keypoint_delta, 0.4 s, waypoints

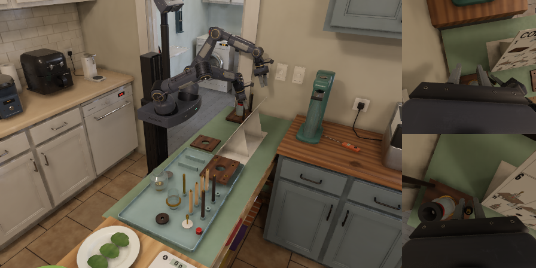R 328 824 1760, 38 92 0, 1 0 -100, 20. L 446 677 1799, 27 93 -26, -69 0 -72, 36. Base. Camera 1817, 1 51 86, 100 -2 0

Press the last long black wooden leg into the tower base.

R499487500499501509500500488 L499500500 B500500500
